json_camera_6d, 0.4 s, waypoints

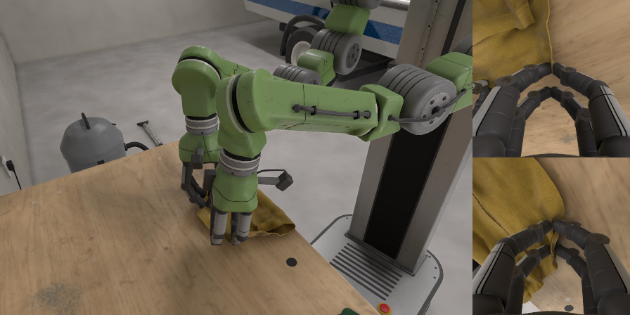R -61 80 697, 2 89 46, -100 1 3, 0, tips 18 -6 148, 18 9 148, -18 11 147, -18 -7 147. L -19 134 584, -14 82 56, 10 57 -81, 0, tips 18 7 148, 18 -6 147, -18 -5 148, -18 5 148. Camera 1364, -3 -82 -58
{"right": {"position": [-0.061, 0.080, 0.697], "rotation": [-0.021, 0.459, -0.888, -1.000, 0.008, 0.027], "gripper": 0.000, "thumb": [0.018, -0.006, 0.148], "index": [0.018, 0.009, 0.148], "middle": [-0.018, 0.011, 0.147], "ring": [-0.018, -0.007, 0.147]}, "left": {"position": [-0.019, 0.134, 0.584], "rotation": [0.984, 0.061, 0.166, 0.102, 0.572, -0.814], "gripper": 0.000, "thumb": [0.018, 0.007, 0.148], "index": [0.018, -0.006, 0.147], "middle": [-0.018, -0.005, 0.148], "ring": [-0.018, 0.005, 0.148]}}

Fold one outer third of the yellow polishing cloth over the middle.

{"right": {"position": [-0.059, 0.082, 0.698], "rotation": [-0.021, 0.458, -0.888, -0.999, 0.012, 0.030], "gripper": 0.000, "thumb": [0.018, 0.014, 0.137], "index": [0.018, -0.018, 0.133], "middle": [-0.018, -0.017, 0.132], "ring": [-0.018, 0.021, 0.132]}, "left": {"position": [-0.019, 0.134, 0.584], "rotation": [0.984, 0.060, 0.166, 0.102, 0.572, -0.814], "gripper": 0.000, "thumb": [0.018, -0.012, 0.138], "index": [0.018, 0.018, 0.135], "middle": [-0.018, 0.019, 0.134], "ring": [-0.018, -0.021, 0.134]}}
